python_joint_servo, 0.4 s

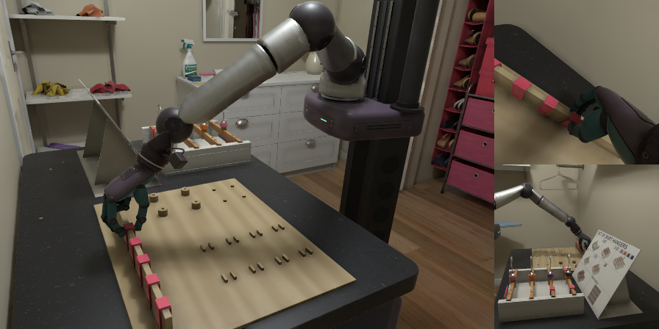R joints -46 73 -39 66 67 20 -28, 694 285 805, 0 0 -100, 98 22 0, 18, tips 15 29 124, 24 63 125, 7 62 126, -10 40 66, -21 39 60. Torso joints 692. Base. Camera 649 987 1223, -27 -89 -37, -96 28 3
arm.servo_j([-0.795, 1.273, -0.685, 1.159, 1.172, 0.354, -0.491])
arm.gripper.move(0.018)
arm.move_thumb(0.015, 0.029, 0.124)
arm.move_index(0.024, 0.063, 0.125)
arm.move_middle(0.007, 0.062, 0.126)
arm.move_ring(-0.010, 0.040, 0.066)
arm.move_little(-0.021, 0.039, 0.060)
torso.move(0.692)
base.move(0.000, 0.000, 0.000)

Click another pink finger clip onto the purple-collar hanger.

arm.servo_j([-0.795, 1.272, -0.684, 1.161, 1.173, 0.354, -0.491])
arm.gripper.move(0.000)
arm.move_thumb(0.017, 0.046, 0.119)
arm.move_index(0.023, 0.054, 0.123)
arm.move_middle(0.006, 0.051, 0.122)
arm.move_ring(-0.010, 0.040, 0.064)
arm.move_little(-0.021, 0.039, 0.058)
